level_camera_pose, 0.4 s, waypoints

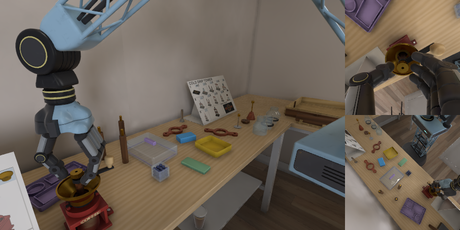R -245 280 388, -1 100 -1, 99 1 16, 37, tips 0 -31 176, 30 29 178, 0 29 178, -30 29 178. Camera 467, 0 34 94, 100 1 0
R439570347499600499599501516037t500500500i500500500m500500500r500500500

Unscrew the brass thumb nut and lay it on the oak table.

R439570347499600500599501516032t500504500i500497500m500497500r500498500
